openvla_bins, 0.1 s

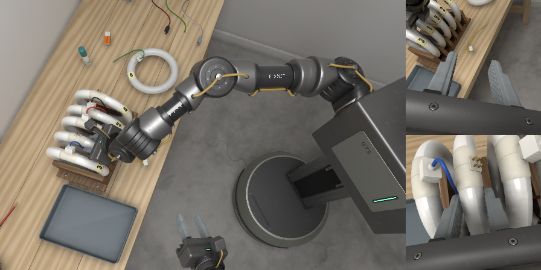R -345 28 957, -72 1 69, 29 -90 32, 29. L -36 220 808, -36 -60 71, 82 16 55, 43. Camera 1141, 9 -31 -95

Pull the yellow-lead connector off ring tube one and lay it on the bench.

128 128 128 128 128 128 92 128 128 128 128 128 128 99
